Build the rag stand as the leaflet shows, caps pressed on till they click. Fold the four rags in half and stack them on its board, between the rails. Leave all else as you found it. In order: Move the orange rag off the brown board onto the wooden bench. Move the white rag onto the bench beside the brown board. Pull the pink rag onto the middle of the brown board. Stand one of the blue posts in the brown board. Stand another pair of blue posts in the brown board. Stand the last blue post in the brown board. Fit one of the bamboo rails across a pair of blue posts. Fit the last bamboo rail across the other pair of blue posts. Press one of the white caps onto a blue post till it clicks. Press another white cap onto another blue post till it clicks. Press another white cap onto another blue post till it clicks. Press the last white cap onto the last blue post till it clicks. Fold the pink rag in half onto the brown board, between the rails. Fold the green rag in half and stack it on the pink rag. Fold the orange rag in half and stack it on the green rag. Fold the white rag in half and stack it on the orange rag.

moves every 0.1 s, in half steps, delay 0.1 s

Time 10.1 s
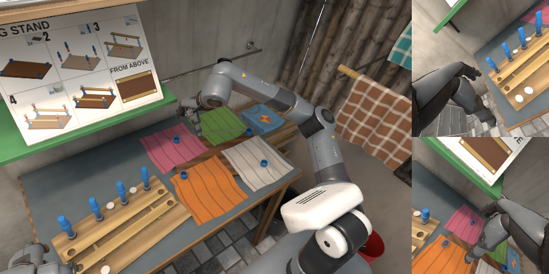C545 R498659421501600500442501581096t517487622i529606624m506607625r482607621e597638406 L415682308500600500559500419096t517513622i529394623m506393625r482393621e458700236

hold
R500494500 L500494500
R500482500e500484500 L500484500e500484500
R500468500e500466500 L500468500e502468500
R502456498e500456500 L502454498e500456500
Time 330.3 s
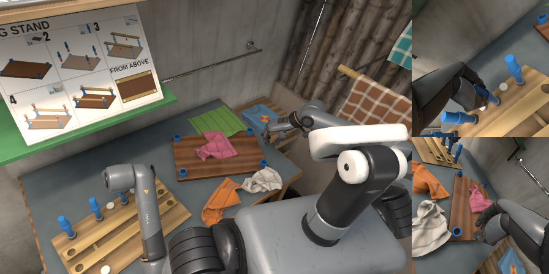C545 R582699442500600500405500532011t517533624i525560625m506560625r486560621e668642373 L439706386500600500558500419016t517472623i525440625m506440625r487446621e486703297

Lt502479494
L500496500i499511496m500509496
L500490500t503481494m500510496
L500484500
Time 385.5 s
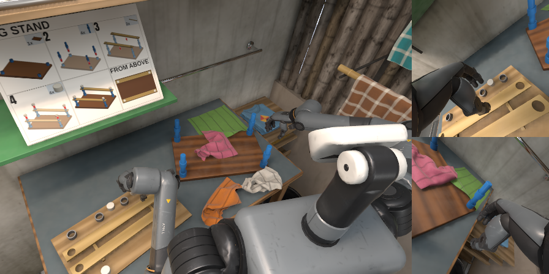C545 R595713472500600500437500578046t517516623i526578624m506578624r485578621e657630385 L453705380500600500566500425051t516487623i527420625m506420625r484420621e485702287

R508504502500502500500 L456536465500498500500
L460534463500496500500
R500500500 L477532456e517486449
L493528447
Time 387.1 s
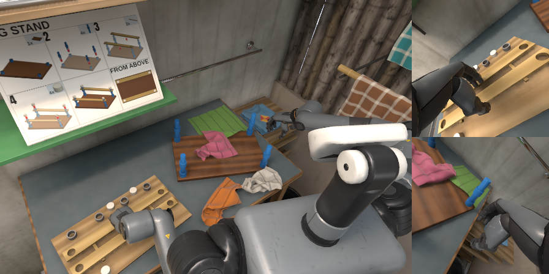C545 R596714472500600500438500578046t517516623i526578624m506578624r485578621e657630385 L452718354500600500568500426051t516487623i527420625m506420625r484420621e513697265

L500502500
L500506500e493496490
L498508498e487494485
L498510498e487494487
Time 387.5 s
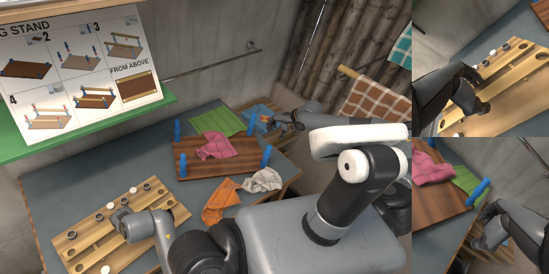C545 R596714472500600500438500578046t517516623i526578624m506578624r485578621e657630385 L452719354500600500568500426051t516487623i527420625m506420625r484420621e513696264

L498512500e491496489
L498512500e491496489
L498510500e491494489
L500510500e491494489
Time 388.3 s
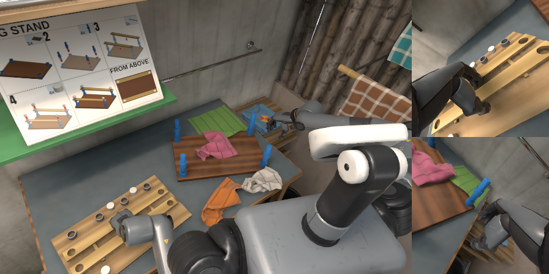C545 R596714472500600500438500578046t517516623i526578624m506578624r485578621e657630385 L451724354500600500568500426051t516487623i527420625m506420625r484420621e508694259

L498510500e489494489
L498512500e487494489
L498512498e487492489
L500500500e502500502
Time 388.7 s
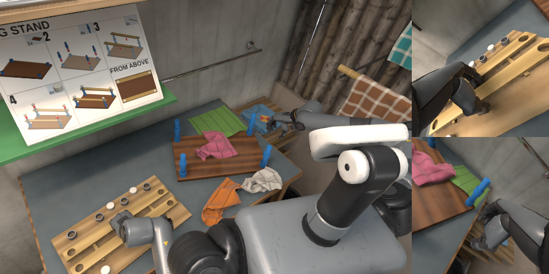C545 R596714472500600500438500578046t517516623i526578624m506578624r485578621e657630385 L451725354499600500567501426050t516487623i527420625m506421624r484420621e506693257

hold
hold
hold
hold
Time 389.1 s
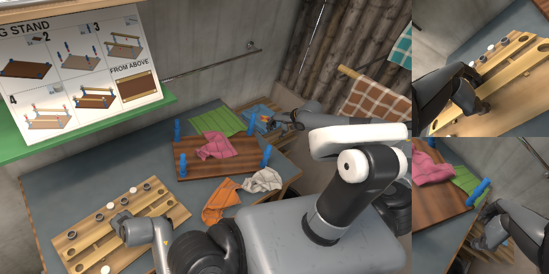C545 R596714472500600500438500578046t517516623i526578624m506578624r485578621e657630385 L451725354499600500568500426050t516487623i527420625m506421624r484420621e506693257

hold
L500502498500500498500t501497500i500502500m500502500r500502500e494496494
L502504496t501494500i500503500m500501500e489492487
L504506496t501487499i499507499m500503499e487490485
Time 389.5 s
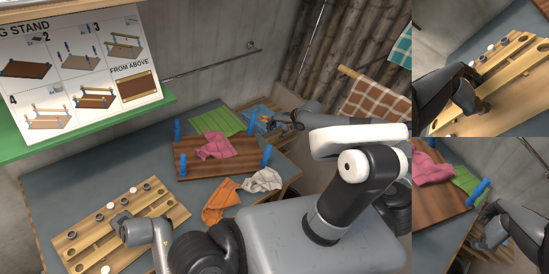C545 R596714472500600500438500578046t517516623i526578624m506578624r485578621e657630385 L451725354500600500568500426048t517486623i526421625m506421625r485421621e506693257

L504508496t501481497i499510499m500506499e487490485
Lt500503500i500499500m500501500e491494491
Lt499509502
L500502500t499511502i500496501
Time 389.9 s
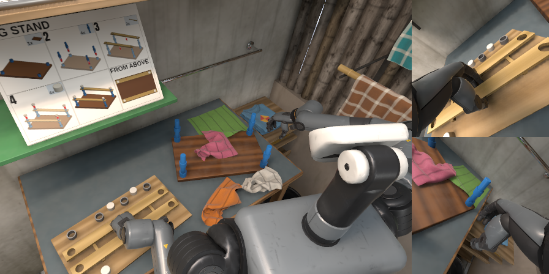C545 R596714472500600500438500578046t517516623i526578624m506578624r485578621e657630385 L451726353500600500568500426037t517478623i526425624m506424624r485422621e503691254

Lt500504500i500498500
hold
Lt500495500i500503500m500502501r500503500
Lt500494500i500505500m500504500r500505500
Lm500505500r500506500
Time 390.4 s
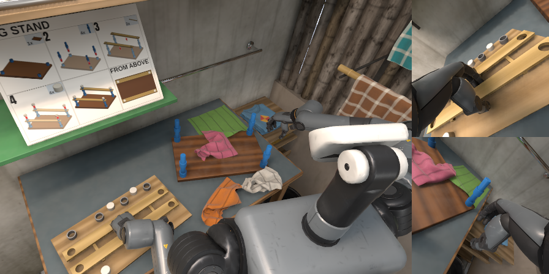C545 R596714472500600500438500578046t517516623i526578624m506578624r485578621e657630385 L451726353500600500568500426044t517484623i526423625m506423624r485423621e503691254

Lt500496500i500505500m500505500r501506500
Lt500496500i500505500m500505500r501506500
Lt500501500i500505500m500505500r501506500
Lt500495499i500502499m500501499r500502499
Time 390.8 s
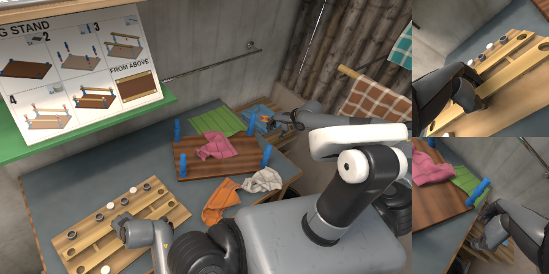C545 R596714472500600500438500578046t517516623i526578624m506578624r485578621e657630385 L451726353500600500568500426034t517479624i526429625m506429625r485430622e503691254

Lt501483496i499507498m500503498r500503499
Lt502471492i499512497m500505498r500504499
Lt503469490i499515496m500508498
Li499516496r500505499
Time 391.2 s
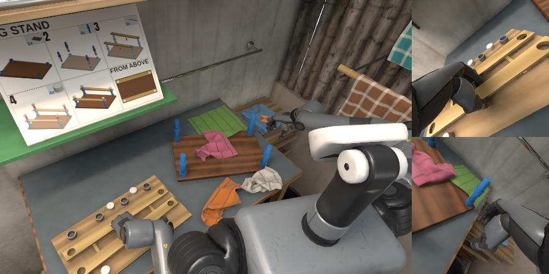C545 R596714472500600500438500578046t517516623i526578624m506578624r485578621e657630385 L451726353500600500568500426031t517477623i526430624m506430624r485431621e503691254

L500496500m500509498
L498484500i499517495m500509497
L496468504
L487456519
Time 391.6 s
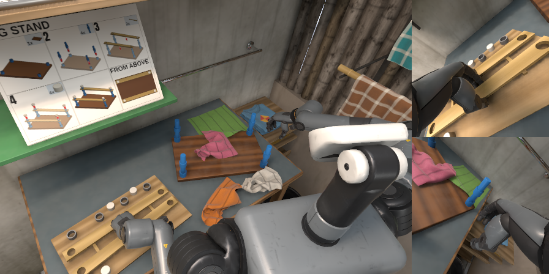C545 R596714472500600500438500578046t517516623i526578624m506578624r485578621e657630385 L451725353500600500568500426030t517476623i526430625m506430625r485431622e503691254

L476452533
L465456544
L461462552
L467460552
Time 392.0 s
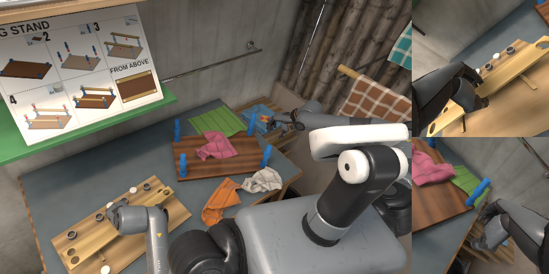C545 R596714472500600500438500578046t517516623i526578624m506578624r485578621e657630385 L446716360500600500568500426030t517477623i526430624m506430624r485431622e494695262

L475452547500502502500
L490440533500504502500
L504434524500504500500
L513428519500504500500
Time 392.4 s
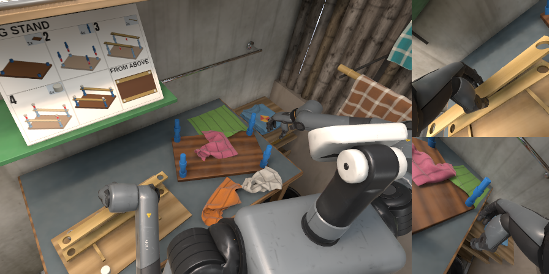C545 R596714472500600500438500578046t517516623i526578624m506578624r485578621e657630385 L441705370500600500567500425030t517477623i526430624m506430624r485431622e482698276

L517430517500506502500
L525438524500508502500
L534448532500508500500
L544468541500508500500
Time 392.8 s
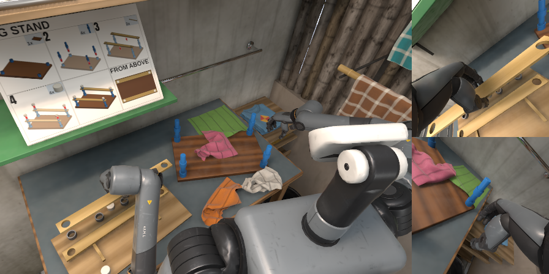C545 R596714472500600500438500578046t517516623i526578624m506578624r485578621e657630385 L445691374499600500563500422030t517477623i526430624m506430624r485431622e475698286

L549486547500508500500
L553494551500508500500
L553496551500508498500
L553498551500508498500e491496544
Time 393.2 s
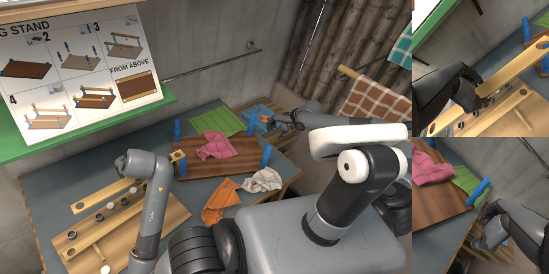C545 R596714472500600500438500578046t517516623i526578624m506578624r485578621e657630385 L455686384499600500558500419030t517477623i526430624m506430624r485431622e471697297

L553500549500510500500e493496544
L553498549502510500500e499496546
L553498549502508498500
L553498551500508498500
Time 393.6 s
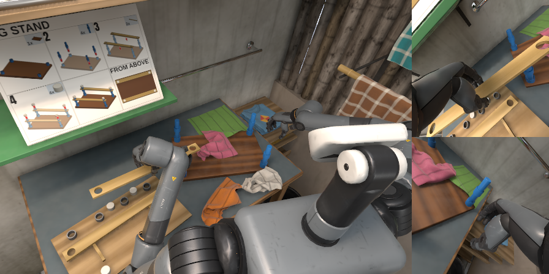C545 R596714472500600500438500578046t517516623i526578624m506578624r485578621e657630385 L467686396499600500553500415030t517477623i526430624m506430624r485431622e470696307

L553498551500508500500
L553498551500508500500
L551498549502508500500t502471491r500506498
L553496549502508500500
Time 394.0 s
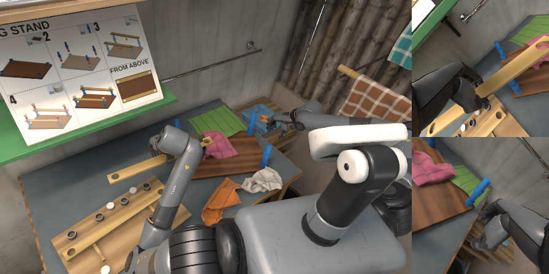C545 R596714472500600500438500578046t517516623i526578624m506578624r485578621e657630385 L480686408500600500547500412030t517477623i526430624m506430624r485431621e473695321

L553496549500508500500
L553498551500508498500
L551498551502510498500
L551498551502510500500
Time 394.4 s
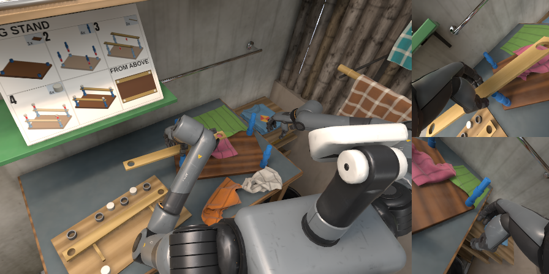C545 R596714472500600500438500578046t517516623i526578624m506578624r485578621e657630385 L490685418500600500542500409030t517477623i526430624m506430624r485431621e475693330

L549500553500508500500
L547500557500508500500
L540502561502510500500
L538502563502510498500
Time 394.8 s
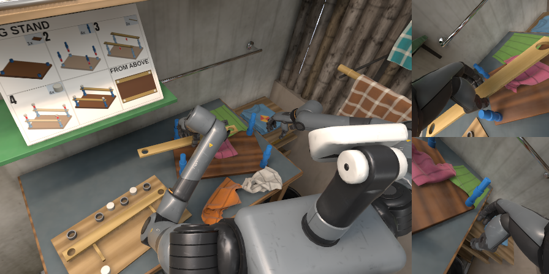C545 R596714472500600500438500578046t517516623i526578624m506578624r485578621e657630385 L500685430500600499536500407030t517477623i526430624m506430624r485431621e480689340

L536502562502510498500
L534502562502510500500
L534502562500510500500
L536502564500510500500
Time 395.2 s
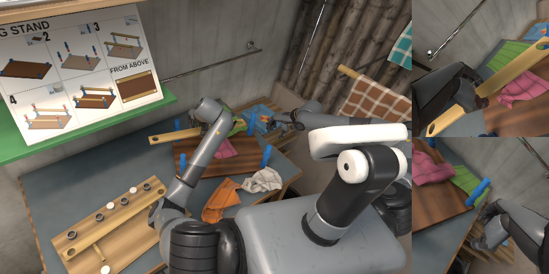C545 R596714472500600500438500578046t517516623i526578624m506578624r485578621e657630385 L508686444500600500529500404030t517477623i526430624m506430624r485431621e484684349

L536502564502508500500e516464539
L536504562502508500500e503454540
L532504562502510498500e506452538
L532504564502510498500e516452537
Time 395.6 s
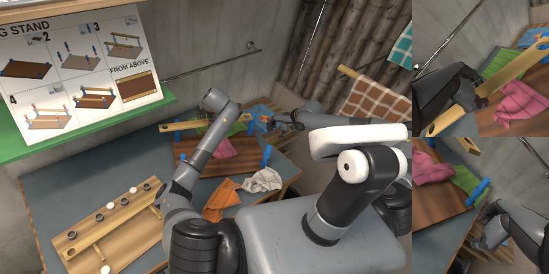C545 R596714472500600500438500578046t517516623i526578624m506578624r485578621e657630385 L517687458499600499522499402030t517477623i526430624m506430624r485431621e488675359

L534508562502508498500e516448537
L531514554502504500500e514450533
L523518546e516456527
L516516535
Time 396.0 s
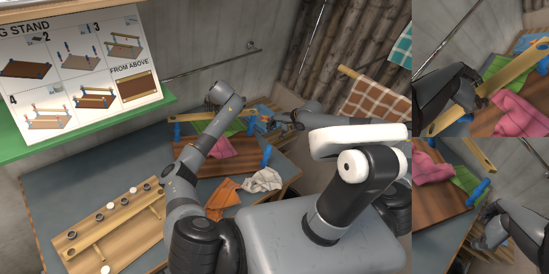C545 R596714472500600500438500578046t517516623i526578624m506578624r485578621e657630385 L524689471499600499516499401030t517477623i526430624m506430624r485431621e492663367

L509510523
L505506510
hold
hold
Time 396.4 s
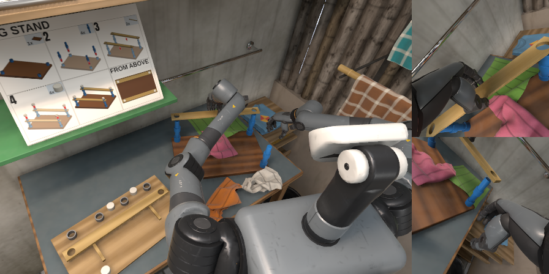C545 R596714472500600500438500578046t517516623i526578624m506578624r485578621e657630385 L526692477500600500516500401030t517477623i526430624m506430624r485431621e496659370

hold
L500502498
L500504496500502498500
L500504496
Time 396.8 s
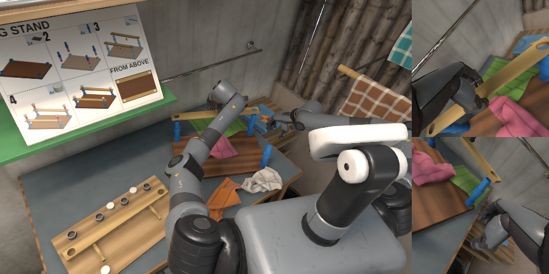C545 R596714472500600500438500578046t517516623i526578624m506578624r485578621e657630385 L526692477500600500516500401030t517477623i526430624m506430624r485431621e496659370

L500502496
L500504496
L500504496500502500500
L500502496
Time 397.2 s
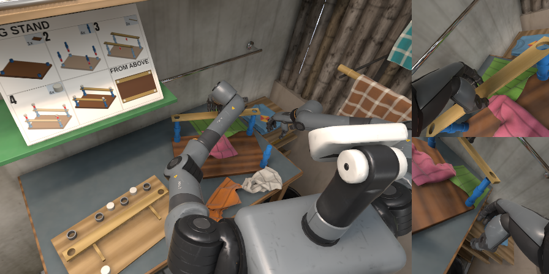C545 R596714472500600500438500578046t517516623i526578624m506578624r485578621e657630385 L527693476501600500515500401030t517477623i526430624m506430624r485431621e495660369

hold
hold
hold
L500500500
L500504500
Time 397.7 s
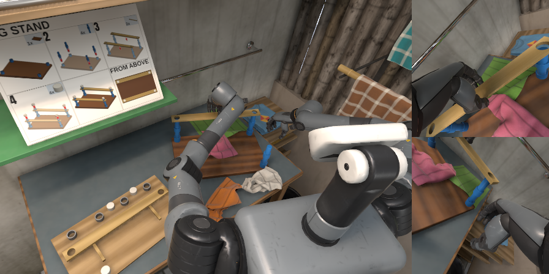C545 R596714472500600500438500578046t517516623i526578624m506578624r485578621e657630385 L527694476501600500515500401030t517477623i526430624m506430624r485431621e494661369

L500508500
L500510500
L500508500
L500508498t501471490i499516496m500508498r500504499
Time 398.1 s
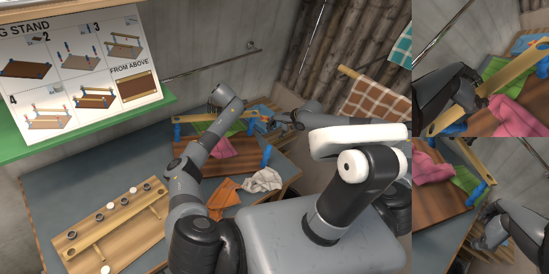C545 R596714472500600500438500578046t517516623i526578624m506578624r485578621e657630385 L527696476501600500515500401030t517477623i526430624m506430624r485431621e495661369

L500508498
L500508500
L500508500
L500508500
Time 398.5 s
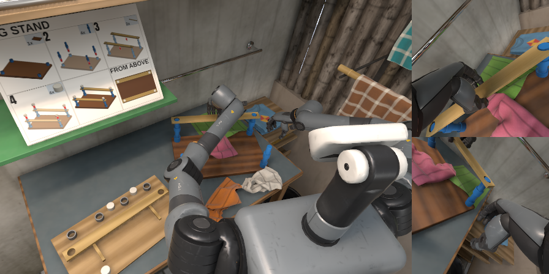C545 R596714472500600500438500578046t517516623i526578624m506578624r485578621e657630385 L527698476501600500515500401030t516477623i526430625m506430625r485430621e495662369

L500508498
L500508498
L500508500
L500508500
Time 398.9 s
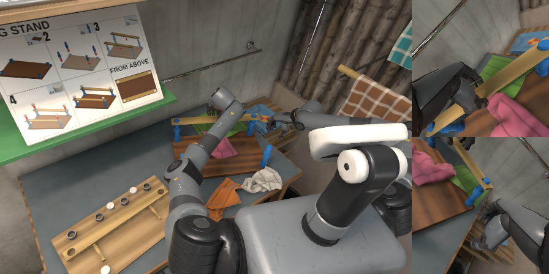C545 R596714472500600500438500578046t517516623i526578624m506578624r485578621e657630385 L527699476501600500515500401030t516477623i526430625m506430625r485430621e495662368

L500508500
L500508500
L500508500
L500508498
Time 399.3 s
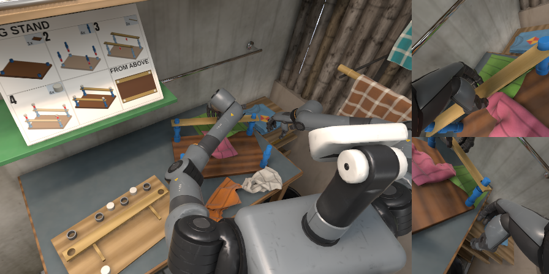C545 R596714472500600500438500578046t517516623i526578624m506578624r485578621e657630385 L527702476501600500515500401030t516477623i526430625m506430625r485430621e495663368

L500508498
L500508500
L500508500t503471490
L500508500
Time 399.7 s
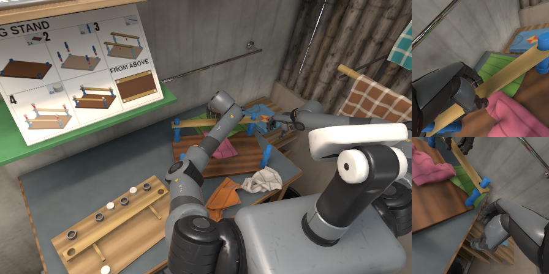C545 R596714472500600500438500578046t517516623i526578624m506578624r485578621e657630385 L527704476501600500515500401030t516477623i526430625m506430625r485430621e496664368

L500508500
L500508500
L500506498
hold
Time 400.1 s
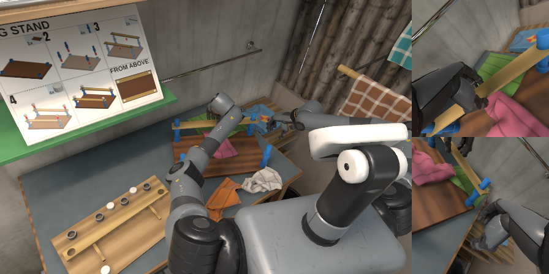C545 R596714472500600500438500578046t517516623i526578624m506578624r485578621e657630385 L527705476501600500515500401030t516476623i526430625m506430625r485430621e496664368

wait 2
Lt502485497i500508498m500505499r500503499
Lt500500501i500501500m500501500r500501500
L500504500t500501500i500499500m500499500r500499500
Lt500501499i500498500m500498500r500498500
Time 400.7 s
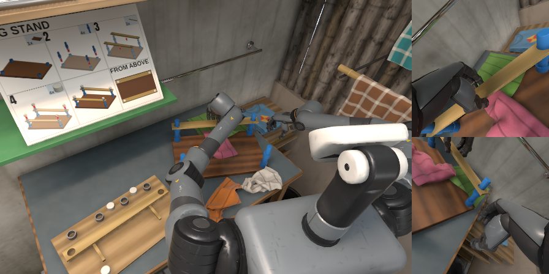C545 R596714472500600500438500578046t517516623i526578624m506578624r485578621e657630385 L527705476500600500515500401032t516478624i526430625m506430625r485430621e496664367

Lt500501499i500497500m500497500r500497500
Lt500502500i500497500m500497500r500497500
Lt500508500i501492500m500492500r499492500
Lt500508500i501492500m500492500r499491500
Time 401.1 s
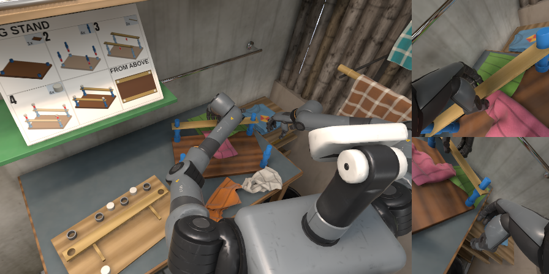C545 R596714472500600500438500578046t517516623i526578624m506578624r485578621e657630385 L527706476501600500515500401037t516480623i526426625m506427625r485427621e496664367

Li500495500
hold
hold
hold
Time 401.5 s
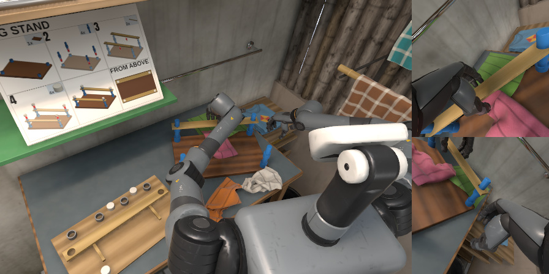C545 R596714472500600500438500578046t517516623i526578624m506578624r485578621e657630385 L527706476501600500515500401052t516488623i527419625m506419625r484419621e496664367

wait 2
L500482500
L498462498
L496440494
L493430484502498500500e468486502
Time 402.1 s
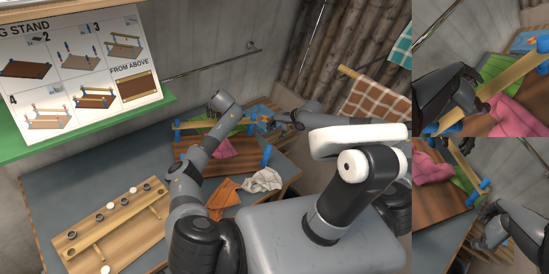C545 R596714472500600500438500578046t517516623i526578624m506578624r485578621e657630385 L527701475501600500515500401052t516488623i527419625m506419625r484419621e495663368

L486442463500496500500e450498491
L476464440498492500500
L468480430498490500500
L469490426498492500500
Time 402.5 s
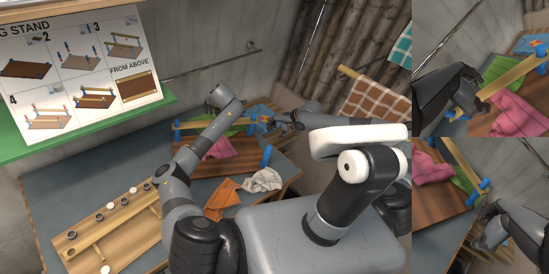C545 R596714472500600500438500578046t517516623i526578624m506578624r485578621e657630385 L523689466500600501519501402052t516488623i527419625m506419625r484419621e486664365

L469496422498492500500
L469496424498490500500
L467496424498490500500e451520457
L467496424498490500500
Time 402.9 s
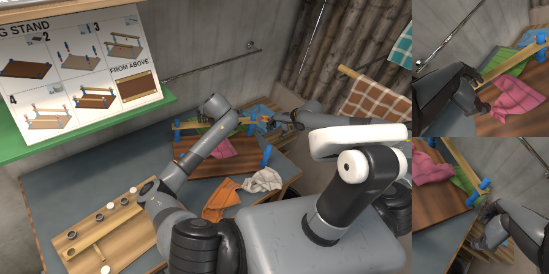C545 R596714472500600500438500578046t517516623i526578624m506578624r485578621e657630385 L516688450501600502526501403052t516488623i527419625m506419625r484419621e476673356

L463498426498490500500
L460500429496490500500
L456502431496488500500
L450504433498486500500
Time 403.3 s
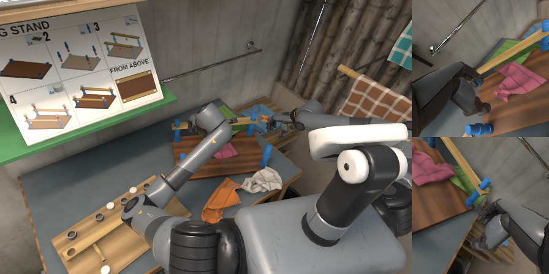C545 R596714472500600500438500578046t517516623i526578624m506578624r485578621e657630385 L508687434501600501533501406052t516488623i527419625m506419625r484419621e467677345

L448506437498486500500
L448506437498486500500
L448506437498486502500e468508442
L446506436498486502500
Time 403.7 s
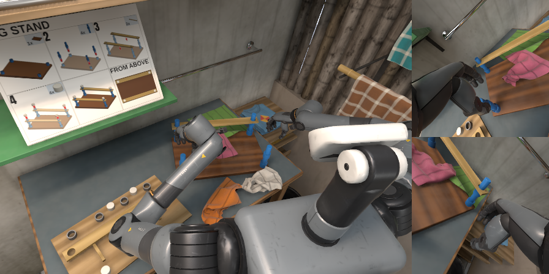C545 R596714472500600500438500578046t517516623i526578624m506578624r485578621e657630385 L497688420501600501543501410052t516488623i527419625m506419625r484419621e461681333

L446506436498486500500
L448506437498486500500
L448504437498488500500
L448506437500488500500
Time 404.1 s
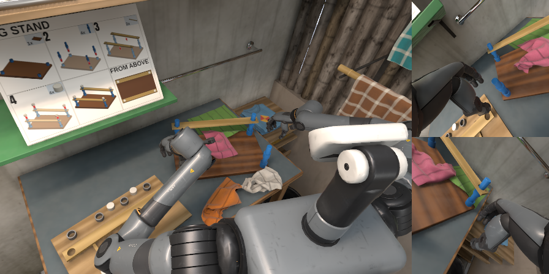C545 R596714472500600500438500578046t517516623i526578624m506578624r485578621e657630385 L485689406501600501552500414052t516488623i527419625m506419625r484419621e455683319

L448512441500488500500
L443518444498490502500e501508424
L441524450498492502500e505506422
L441530456500494500500e503498418
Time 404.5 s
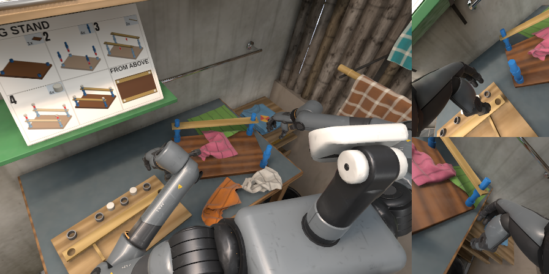C545 R596714472500600500438500578046t517516623i526578624m506578624r485578621e657630385 L473692393501600501558500419052t516488623i527419625m506419625r484419621e453684301

L440534458500494500500e503492418
L438536458
L438536460500496500500
L440536460500494500500
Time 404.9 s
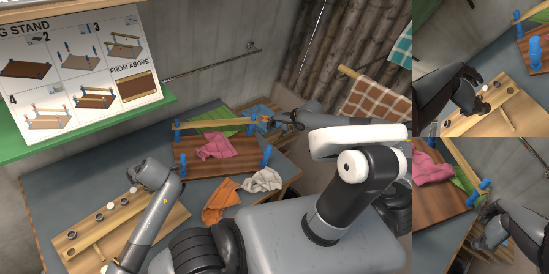C545 R596714472500600500438500578046t517516623i526578624m506578624r485578621e657630385 L460699384501600501561500421052t516488623i527419625m506419625r484419621e455683283

L440538460
L440538460500496502500
L442540458500496502500
L448542459500496500500
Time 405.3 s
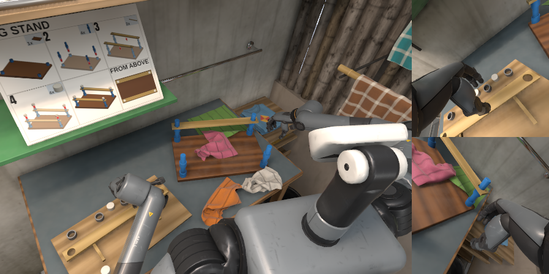C545 R596714472500600500438500578046t517516623i526578624m506578624r485578621e657630385 L447708375501600501564500423052t516488623i527419625m506419625r484419621e459681269

L464548464500496500500
L484550471
L495542480e516494475
L501528486
